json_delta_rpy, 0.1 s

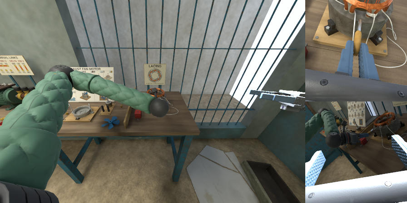R 602 -254 303, 20 98 -7, 93 -21 -29, 110. L 672 179 115, 82 28 -50, 32 -95 0, 10. Camera 135 36 491, 80 26 -54, 31 -95 1

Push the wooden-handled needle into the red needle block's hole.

{"left": {"position": {"x": -3.8, "y": -10.8, "z": 9.2}, "rotation": {"roll": -1.7, "pitch": 0.5, "yaw": 0.5}, "grip": 0.00}}
